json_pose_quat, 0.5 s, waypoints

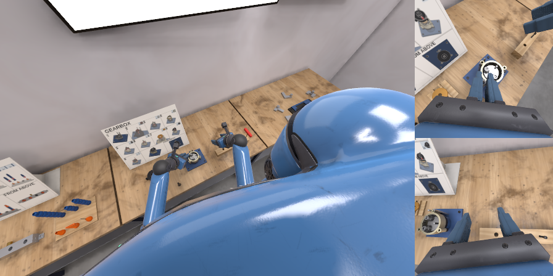R 443 -290 136, 63 11 -77, 17 -99 0, 60. L 434 -68 123, 36 -55 -75, -84 -55 0, 12. Base. Camera 90 -31 881, 45 -24 -86, -47 -88 0
{"right": {"position": [0.443, -0.290, 0.136], "rotation": [0.028, -0.936, -0.078, -0.341], "gripper": 0.060}, "left": {"position": [0.434, -0.068, 0.123], "rotation": [0.167, 0.824, -0.444, 0.308], "gripper": 0.012}, "base": [0.000, 0.000, 0.000]}

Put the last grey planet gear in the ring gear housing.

{"right": {"position": [0.443, -0.289, 0.136]}, "left": {"position": [0.435, -0.131, 0.128], "rotation": [0.184, 0.805, -0.477, 0.300], "gripper": 0.000}}
